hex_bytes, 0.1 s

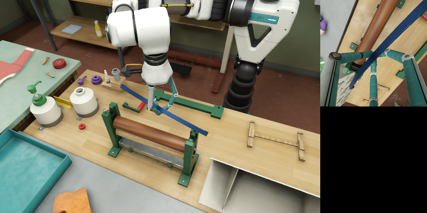R -27 538 461, 0 100 0, 43 0 90, 0, tips 0 -7 198, 5 2 198, -4 2 198. Base. Camera 830, -4 75 66, 100 5 0

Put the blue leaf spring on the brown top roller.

85B7E2847800800800FFF80080080080E80D802800800800800800800
